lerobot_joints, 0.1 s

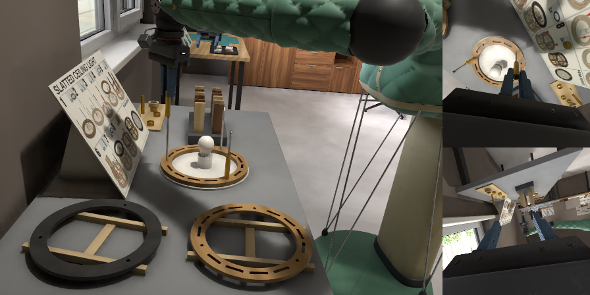R joints 51 81 -62 94 -30 66 90, 702 -524 973, 15 89 -42, -99 17 1, 66. L joints 88 46 -90 96 88 -88 -91, 833 247 978, 0 0 -100, 63 -78 0, 12. Torso joints 667. Camera 791 1214 1259, -10 -91 -41, -99 8 8
{"right_j1.pos": 51.3, "right_j2.pos": 80.9, "right_j3.pos": -61.8, "right_j4.pos": 93.6, "right_j5.pos": -29.7, "right_j6.pos": 66.4, "right_j7.pos": 90.0, "right_grip.pos": 60, "left_j1.pos": 88.4, "left_j2.pos": 46.1, "left_j3.pos": -90.3, "left_j4.pos": 95.7, "left_j5.pos": 88.4, "left_j6.pos": -88.4, "left_j7.pos": -91.4, "left_grip.pos": 11, "t1.pos": 667.3}

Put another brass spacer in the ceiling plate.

{"right_j1.pos": 51.3, "right_j2.pos": 80.9, "right_j3.pos": -61.8, "right_j4.pos": 93.6, "right_j5.pos": -29.7, "right_j6.pos": 66.4, "right_j7.pos": 90.0, "right_grip.pos": 60, "left_j1.pos": 87.9, "left_j2.pos": 46.0, "left_j3.pos": -90.4, "left_j4.pos": 95.7, "left_j5.pos": 88.0, "left_j6.pos": -88.0, "left_j7.pos": -91.4, "left_grip.pos": 8, "t1.pos": 667.3}
